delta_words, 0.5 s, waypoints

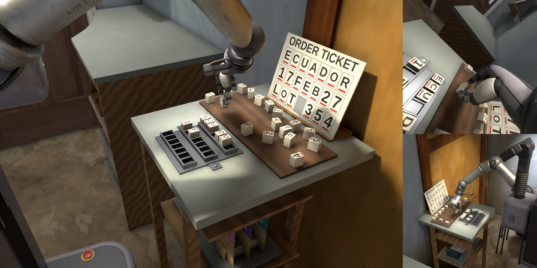R 49 383 739, 1 100 0, -29 0 96, 11, tips 13 23 105, 12 55 105, 5 36 56, -8 34 51. Base. Camera 1261, -1 55 83, 100 2 0

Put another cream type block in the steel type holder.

R left 53 down 2 near 40 ccw 61 close 11t499506498i501494498m500501499r500501499 B500500500
